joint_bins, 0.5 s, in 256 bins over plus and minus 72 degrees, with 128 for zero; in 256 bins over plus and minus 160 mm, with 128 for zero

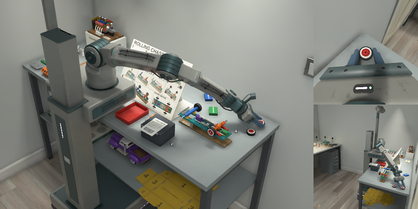R joints 82 81 42 70 35 -15 99, 493 -662 20, 54 -57 -62, -73 -68 0, 42. Torso joints 579. Base. Camera -931 -1278 1134, 61 56 -57, 68 -74 0

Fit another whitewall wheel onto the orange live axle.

88 110 67 123 210 143 103 73 128 128 128 128
